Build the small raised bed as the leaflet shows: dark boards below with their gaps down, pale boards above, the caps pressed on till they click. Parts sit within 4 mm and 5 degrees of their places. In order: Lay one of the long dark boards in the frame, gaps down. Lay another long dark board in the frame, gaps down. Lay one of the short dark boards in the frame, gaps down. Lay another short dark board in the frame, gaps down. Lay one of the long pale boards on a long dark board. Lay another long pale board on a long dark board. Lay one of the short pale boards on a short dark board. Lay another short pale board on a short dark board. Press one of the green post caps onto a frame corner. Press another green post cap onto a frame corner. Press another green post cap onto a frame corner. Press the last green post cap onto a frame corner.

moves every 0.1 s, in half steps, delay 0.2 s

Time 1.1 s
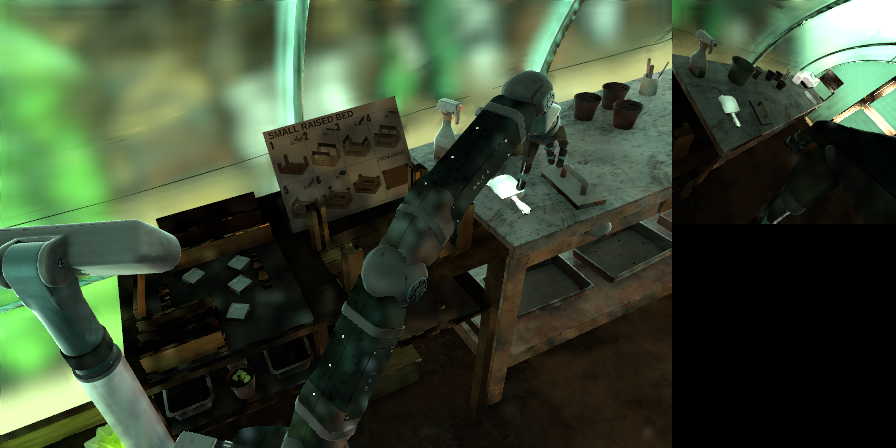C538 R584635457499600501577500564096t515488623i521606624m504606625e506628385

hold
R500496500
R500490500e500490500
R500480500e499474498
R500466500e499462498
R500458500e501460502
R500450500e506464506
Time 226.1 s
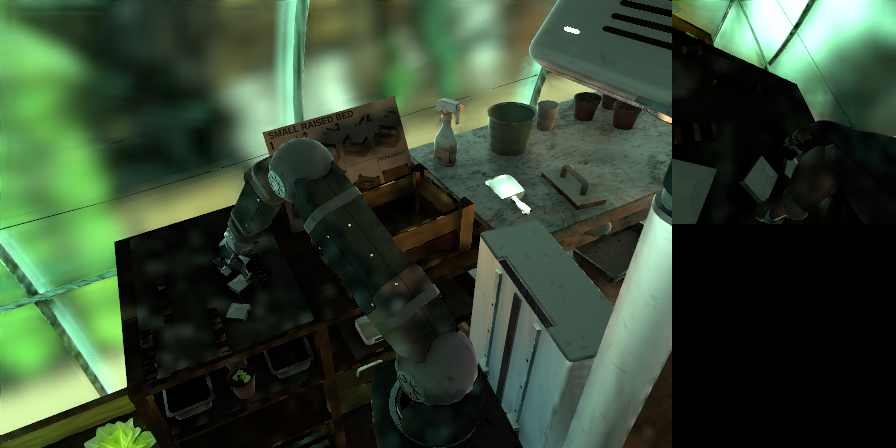C538 R413708478510599512421500561066t515506624i524588626m506587625e474594410

R500524500t500507500i499497500m500497500
R500522500t500501500i500497500m500499500
Rt500507500i500497500m500496500
R500504500t500498500i500499500m500501500
hold
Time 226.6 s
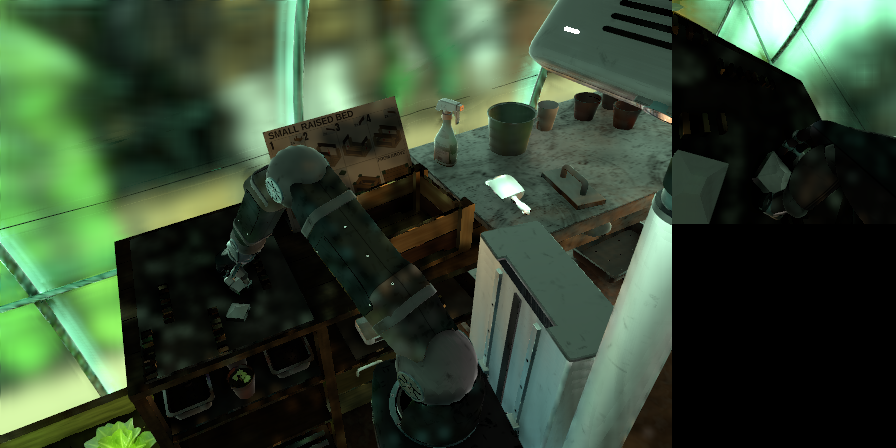C538 R413715478510599512421500561055t515512624i524583626m506582625e472598412

hold
Rt500505500i500495500m500495500
Rt500505500m500495500
Rt500505500i500495500m500495500
Rt500504500i500494500m500495500
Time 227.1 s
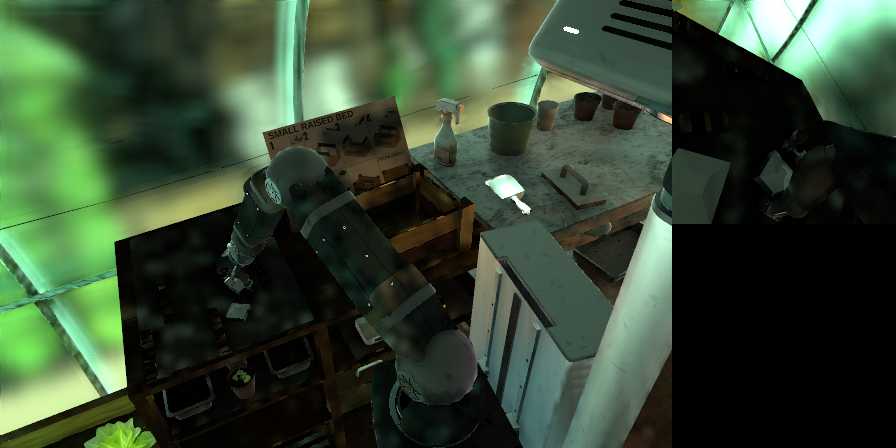C538 R413715478510599512421500561049t515515624i524579626m506579625e472598412

Rt500504500i500494500m500495500
Rt500499500i500499500m500495500
Rt500507499i500496499m500497499
Rt501524495i499488497m500490497
Rt503539488i498481495m500484494
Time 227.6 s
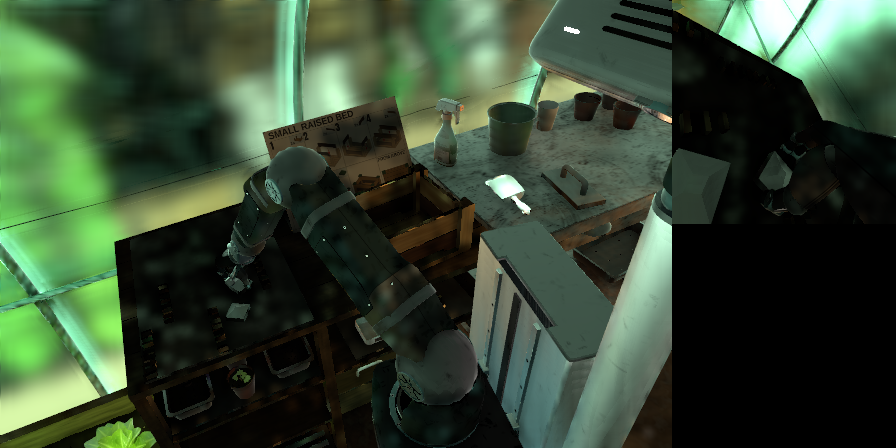C538 R413715478510599512421500561044t515515625i524575626m506574626e472598412

Rt504543485i498479494m499481493
Rt505542484i497477494m499479492
Rt505542484
hold
hold
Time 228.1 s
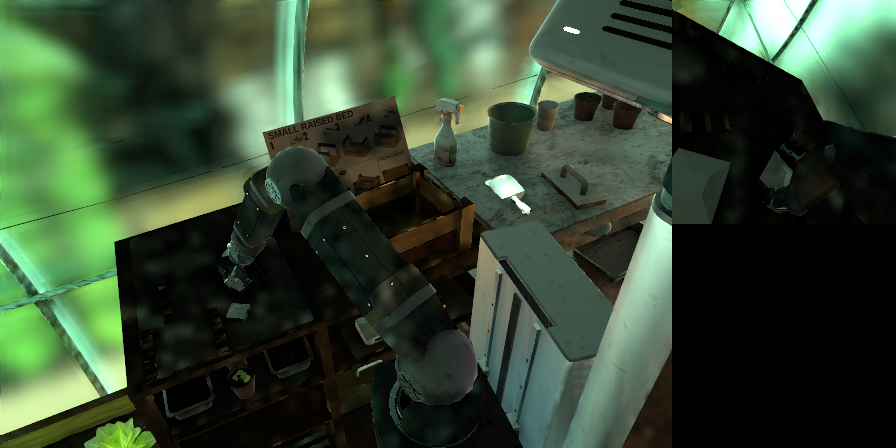C538 R413715478510599512421500561040t515519624i524574625m506574625e472598412

hold
R500480500
R500456500
R502428499
R503410498
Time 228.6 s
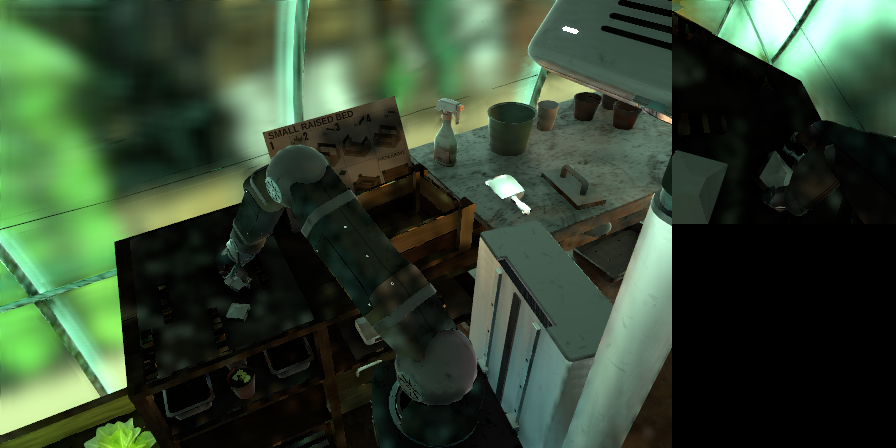C538 R413709478510599512421500561040t515519624i523574626m506574625e473595410

R510400496
R518400496500502500500
R535406495500504500500
R551414492500506500500
R568430489500510500500
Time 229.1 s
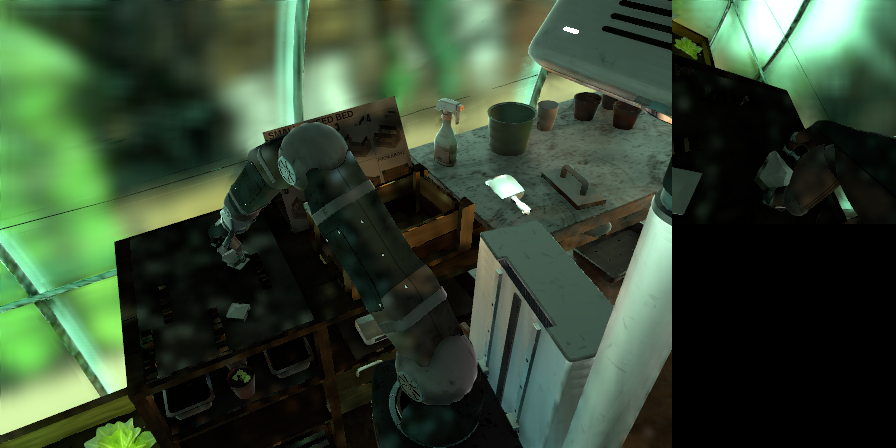C538 R417686477509599513422499562040t515519624i523574626m506574625e482581401

R584446488499512498500
R595466486499512498500
R599480486499514498500
R602490486499516498500
R604496485499518498500
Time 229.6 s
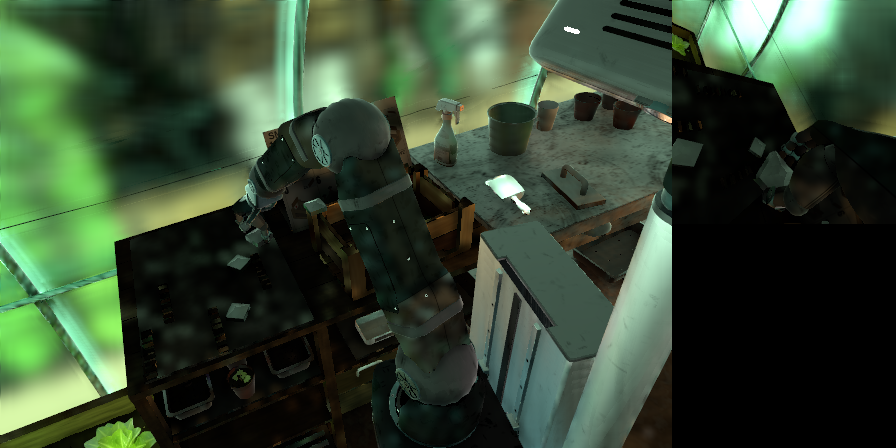C538 R442673473511599512430499571040t515519624i523574626m506574625e497570390

R604500485500518500500
R607500486499518498500
R607502486499520498500
R607504486499520498500
R605508487499522498500
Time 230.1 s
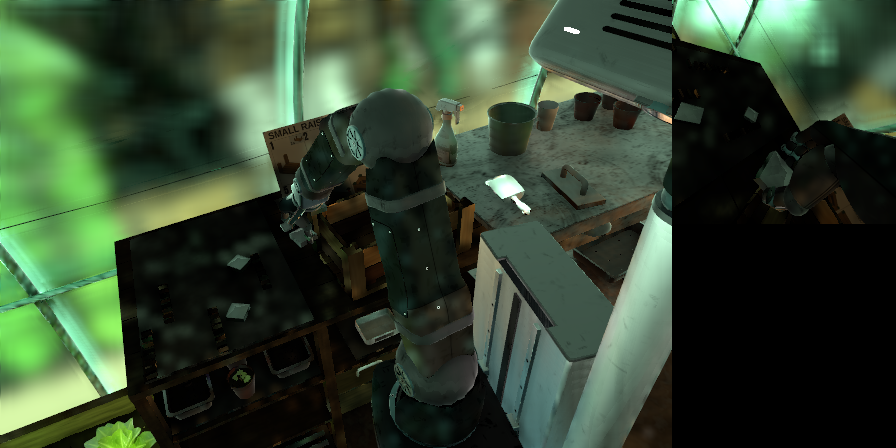C538 R466672469512599510442499581040t515519624i523574626m506574625e508565380

R599512489499520498500
R576520493499516498500
R547524497501510497500
R525518499
hold
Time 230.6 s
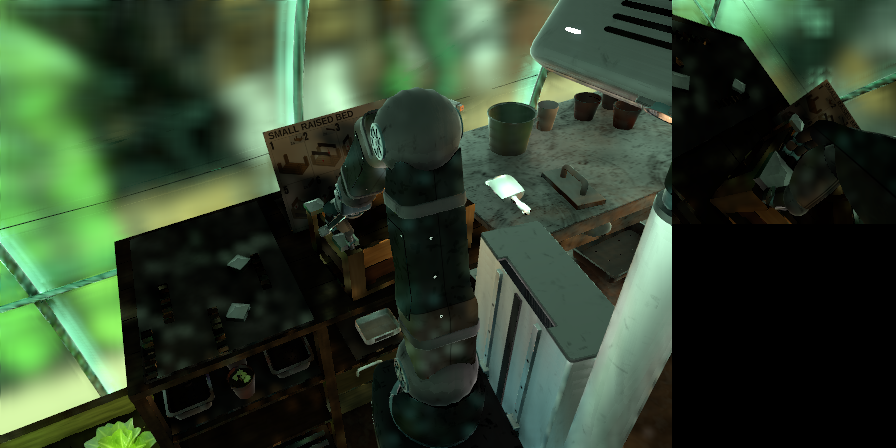C538 R486676466514599507455500589040t515519624i523574626m506574625e512563376

hold
hold
hold
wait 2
R499510503
R498518504501498497500
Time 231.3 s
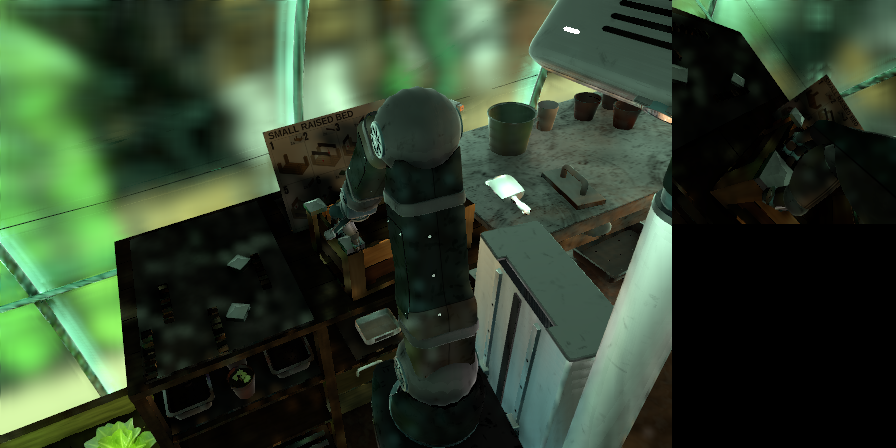C538 R488677466514599507455500589040t515519624i523574626m506574625e513563377

R499520503
R500518500
R499518498500500500500
R500516500
R501514502500502500500
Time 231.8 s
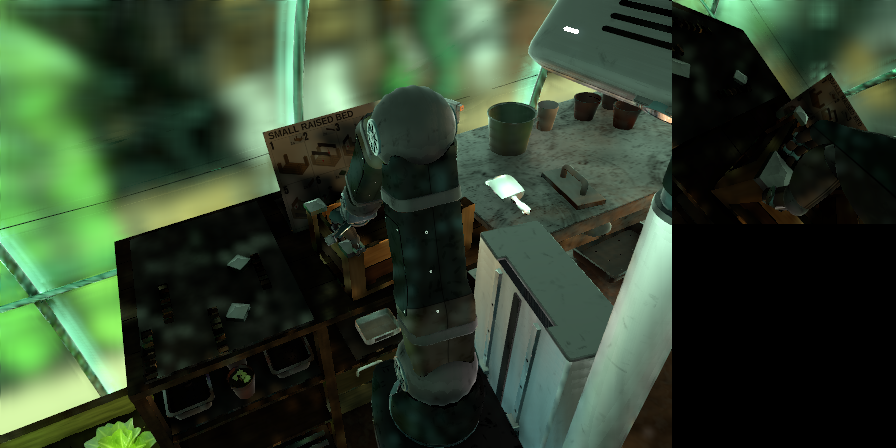C538 R487682466515599508454500589040t515519624i523574626m506574625e511564381

R501518502498502501500
hold
hold
R503512501t503533490i499483496m500485495
R503508501t501512498i500494499m500495499
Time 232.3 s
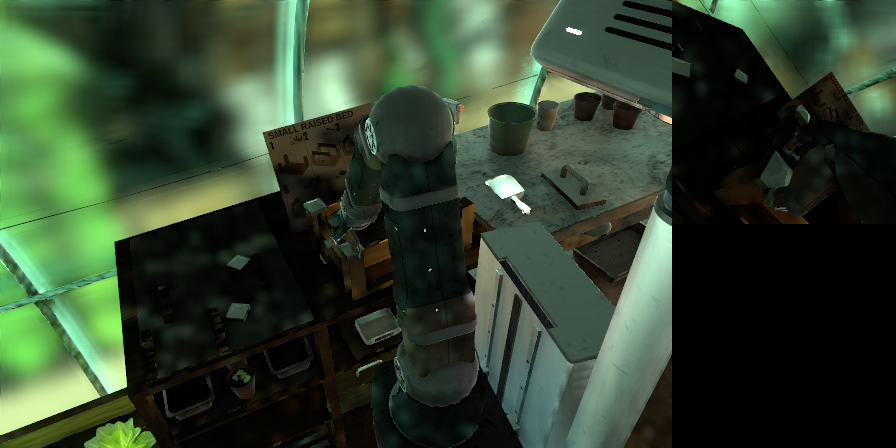C538 R487682467514599508455500589040t515518624i523573625m506573625e511565382

R503504501t500499500i500501500m500501500
R502498499t500497500i499503500m500503500
R502480499t500496500i499505500m500505500
R495460503500498500500t500484500i500516500m500517500
R465454515502490499500t500487500m500515500
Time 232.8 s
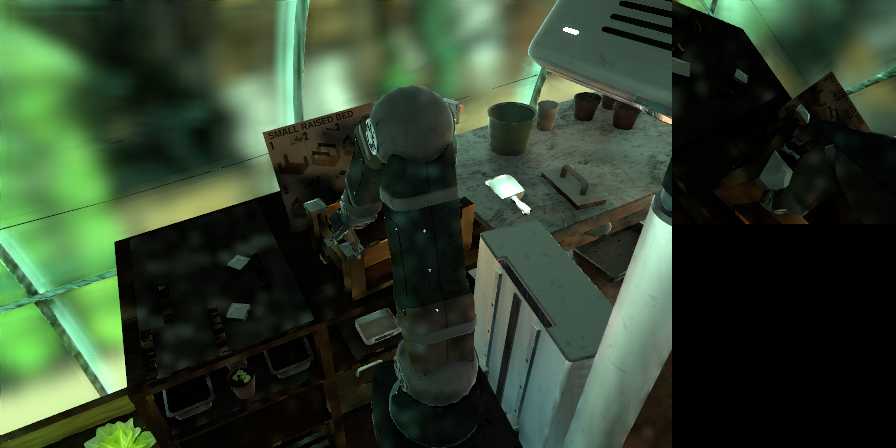C538 R487680467515599507455500589049t515514624i523578626m506578625e512564380

R431462529502484499500t500492500i501508500m500508500
R409476539501480497500t500499500
R400488540501478497500t500501500
R398496540502478499500
R397500538504480500500
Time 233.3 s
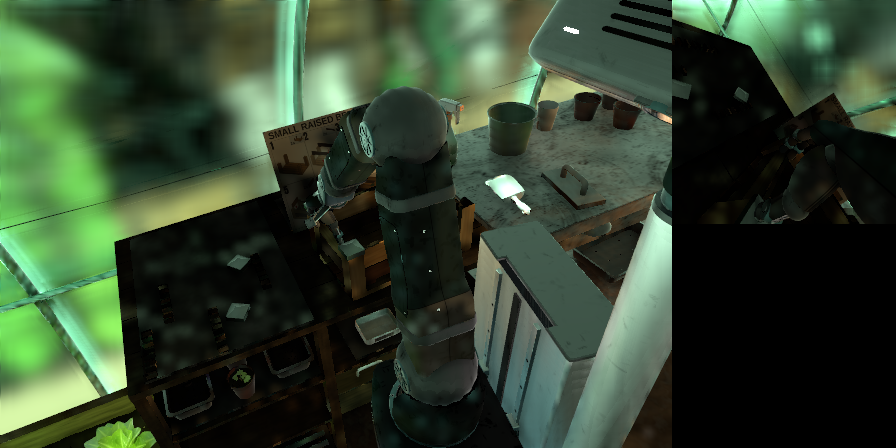C538 R470672474515598510442501582071t515503624i524590626m506590625e508565383

R397502538504480500500
R395502539502482499500
R395502539502482499500
R397502538504484500500
R399508539504484500500
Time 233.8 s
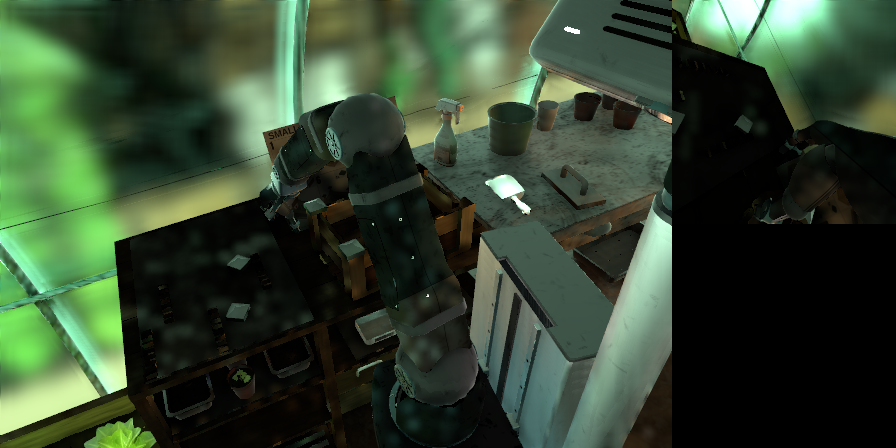C538 R441673486515598515428501569071t515504624i524590626m506589625e496573395

R399518539504486500500
R403534536503486501500
R412552533503488501500
R427572526503490501500
R444588520503492501500
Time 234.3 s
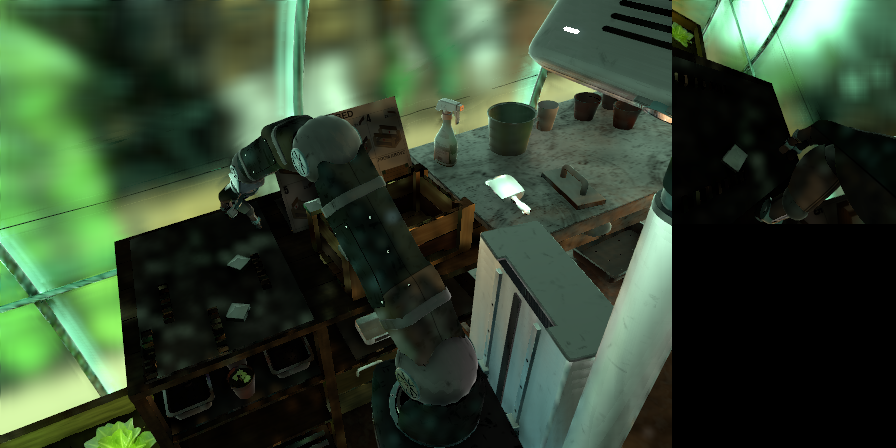C538 R417681496514597518420501560071t515504624i524590626m506589625e482587408

R463596513
R479598508503498501500
R490580504
R497556499
R499528498
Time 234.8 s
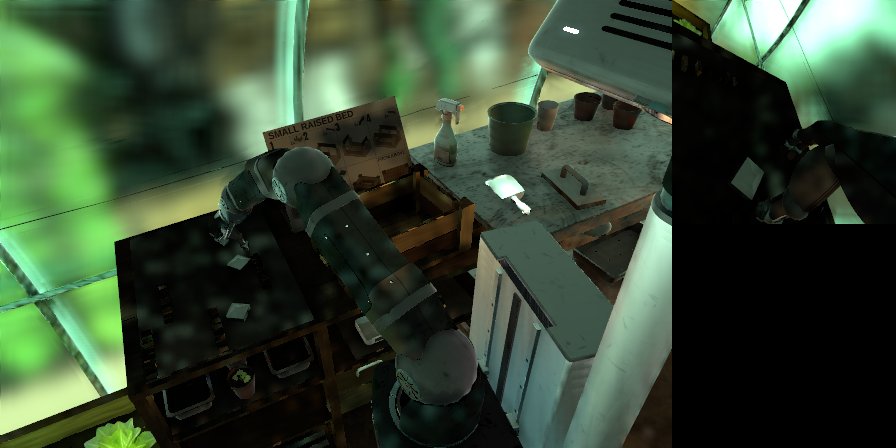C538 R409703499514597520418500557071t515504624i524590626m506589625e473603416

hold
R500500500
R500500500500500500500
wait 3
R500512500t500505500i500497500m500495500
R499526498
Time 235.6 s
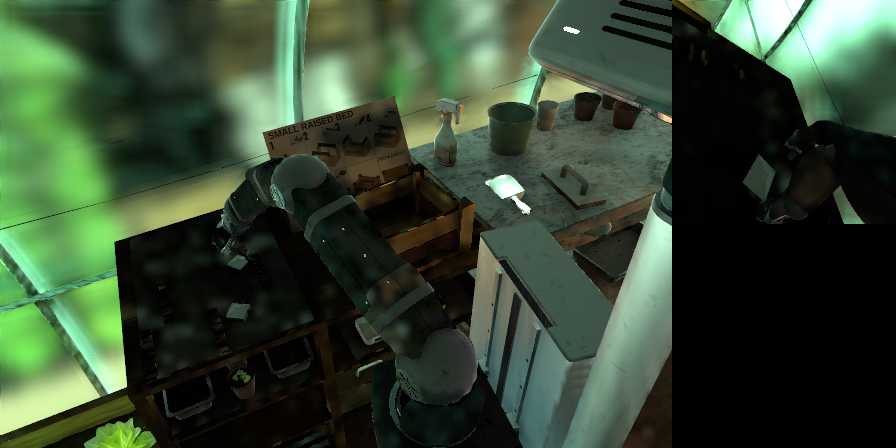C538 R409707499514597520418500557071t515504624i524590626m506589625e472605417

R499530498t500505500i500497500m500495500
R499528498i500497500m500498500
R500524500t500502500i500500499
R500522500t500509500i500497500m500496500
R500512500t500503500i500499500m500498500
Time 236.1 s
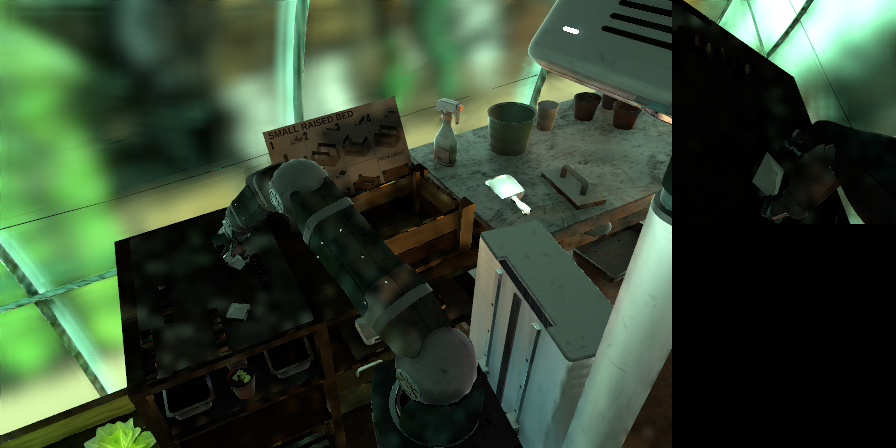C538 R409713498514597520418500557060t515509624i524585626m506584625e471609419

Rt500498500m500501500
hold
hold
Rt500505500i500495500m500495500
Rt500505500m500495500
